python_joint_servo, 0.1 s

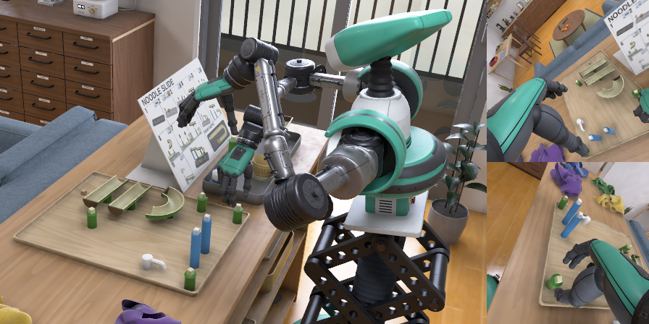R joints 91 23 -92 113 73 -51 23, 361 132 85, -10 4 -99, 31 95 1, 46, tips 15 16 125, 24 78 126, 6 76 126, -10 40 66, -21 40 59. L joints 92 79 -37 126 89 -103 44, 397 289 355, 0 0 -100, -100 0 0, 96, tips 15 12 123, 21 -106 124, 4 -106 125, -13 -107 122, -28 -104 102. Torso joints 213. Base. Camera -63 1532 975, 25 -84 -47, -94 -33 9
right.servo_j([1.595, 0.401, -1.599, 1.972, 1.277, -0.897, 0.410])
right.gripper.move(0.046)
right.move_thumb(0.015, 0.016, 0.125)
right.move_index(0.024, 0.078, 0.126)
right.move_middle(0.006, 0.076, 0.126)
right.move_ring(-0.010, 0.040, 0.066)
right.move_little(-0.021, 0.040, 0.059)
left.servo_j([1.606, 1.373, -0.639, 2.204, 1.560, -1.789, 0.763])
left.gripper.move(0.096)
left.move_thumb(0.015, 0.012, 0.123)
left.move_index(0.021, -0.106, 0.124)
left.move_middle(0.004, -0.106, 0.125)
left.move_ring(-0.013, -0.107, 0.122)
left.move_little(-0.028, -0.104, 0.102)
torso.move(0.213)
base.move(0.000, 0.000, 0.000)

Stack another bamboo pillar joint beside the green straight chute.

right.servo_j([1.535, 0.414, -1.586, 1.907, 1.404, -0.863, 0.297])
right.gripper.move(0.041)
right.move_thumb(0.015, 0.017, 0.124)
right.move_index(0.024, 0.076, 0.125)
right.move_middle(0.006, 0.074, 0.125)
left.servo_j([1.605, 1.374, -0.639, 2.203, 1.560, -1.789, 0.763])
